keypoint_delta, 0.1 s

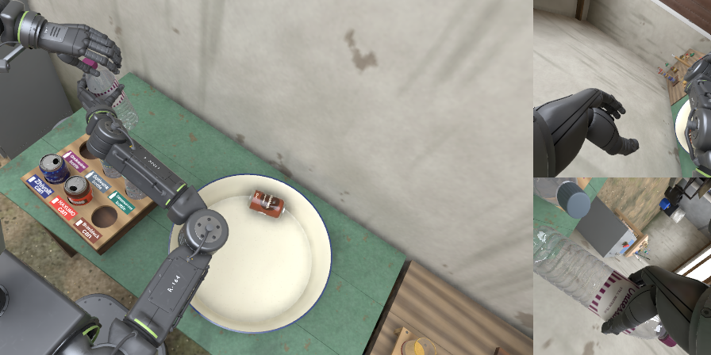R -267 767 659, 24 8 97, -95 22 21, 58, tips 14 3 106, 17 74 107, 3 71 106, -11 71 103, -24 75 92. L -216 589 546, 61 78 10, -78 58 23, 45, tips 13 -10 104, 17 -69 105, 3 -68 105, -10 -68 102, -23 -70 92. Base. Camera 1119, 16 86 49, 98 -18 0

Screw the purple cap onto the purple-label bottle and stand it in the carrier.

R438512496471530509496508494t496519500i500494500m501491498r500497500l501499500 L496489500502498500496503505t500500500i500500500m500500500l500500500 B500500500
